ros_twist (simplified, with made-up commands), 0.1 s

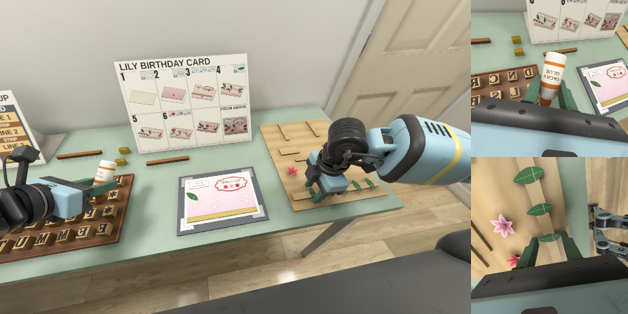R 418 -286 19, 0 0 -100, -100 5 0, 45. L 488 261 109, 67 -32 -66, -43 -90 0, 33. Base. Head -10 49. Camera 199 -14 478, 64 -12 -76, -18 -98 0

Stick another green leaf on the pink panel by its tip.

right_twist: {linear: {x: 0.002, y: 0.009, z: 0.019}, angular: {x: 0.00, y: 0.01, z: 0.04}}
right_gripper: {position: 0.043}
left_twist: {linear: {x: 0.000, y: 0.000, z: 0.000}, angular: {x: 0.00, y: 0.00, z: 0.00}}
left_gripper: {position: 0.023}
cmd_vel: {linear: {x: 0.000, y: 0.000}, angular: {z: 0.00}}
head: {pan: 0.00, tilt: 0.00}
